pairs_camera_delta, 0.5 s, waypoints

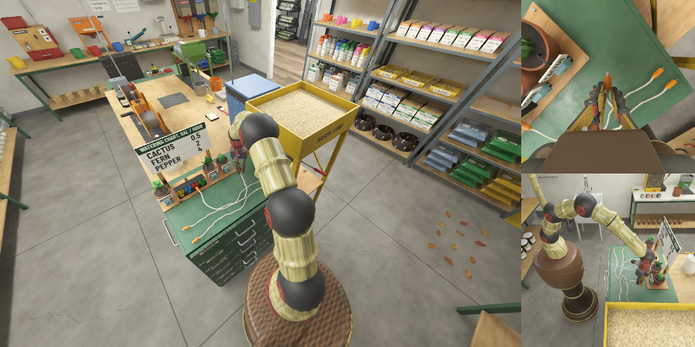R -119 -21 1089, 1 65 76, 100 4 -4, 11. Base. Camera 907, 0 -65 -76

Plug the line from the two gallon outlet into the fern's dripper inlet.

position x=-62 y=+34 z=-28 rotation rx=-0.2 ry=-14.8 rz=-16.9 grip=-11 | base forward=+0 left=+0 turn_left=+0.0
